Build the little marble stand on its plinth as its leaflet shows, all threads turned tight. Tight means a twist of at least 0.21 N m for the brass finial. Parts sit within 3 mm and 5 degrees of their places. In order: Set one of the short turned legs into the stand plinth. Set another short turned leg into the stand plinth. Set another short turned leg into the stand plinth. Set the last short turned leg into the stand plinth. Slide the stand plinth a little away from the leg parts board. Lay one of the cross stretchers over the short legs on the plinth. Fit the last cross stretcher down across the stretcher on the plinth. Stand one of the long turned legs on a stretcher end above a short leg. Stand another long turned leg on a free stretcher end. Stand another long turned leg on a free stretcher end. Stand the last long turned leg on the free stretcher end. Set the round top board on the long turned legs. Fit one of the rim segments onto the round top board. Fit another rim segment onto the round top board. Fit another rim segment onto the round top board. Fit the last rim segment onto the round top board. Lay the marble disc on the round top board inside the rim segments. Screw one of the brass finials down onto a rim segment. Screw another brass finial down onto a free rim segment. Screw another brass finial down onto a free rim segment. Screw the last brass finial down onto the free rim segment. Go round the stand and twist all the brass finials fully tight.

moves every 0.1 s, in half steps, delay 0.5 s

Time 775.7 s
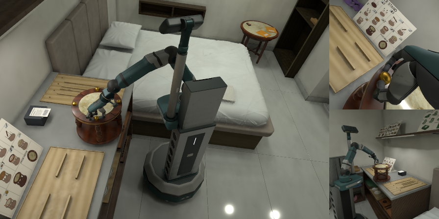C545 R430757475503599484403499477012t518527607i519564608m506545563e529671529

hold
hold
R499502506t502510496i501488495
Rt501504498i500495498
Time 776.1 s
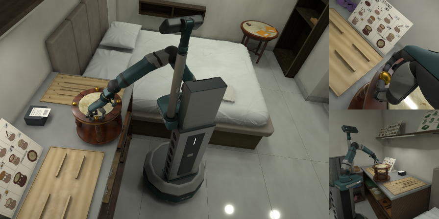C545 R430757475503598483402500479012t518527607i519564608m506545563e529671529

R497502506t500499500i500501500
Rt500497501i500503500
R497502506t499495500i500505500
Rt498492500i498510499m500499504
Rt498492500i498507499m500498507
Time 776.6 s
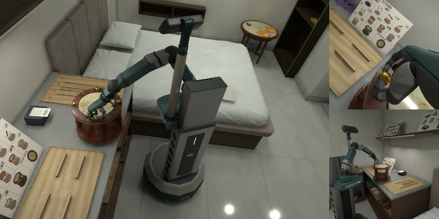C545 R430757475503599483402499479012t518527607i519564609m506545563e529671529

R502494500t499496499i498506499m500498507
R502486500t500500499i499502500m500500506
R502472502t500502499i499500500m500501505
R505454505502498502500
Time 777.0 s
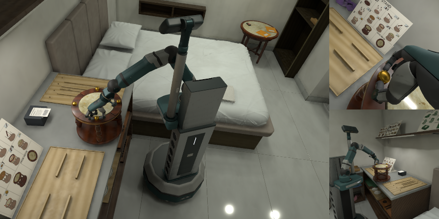C545 R429757476503599483402500479020t517522607i519569609m506544564e529671529

R515446522509488507500
R532450546520476513500
R545462565526468517500
R550472572531464518500
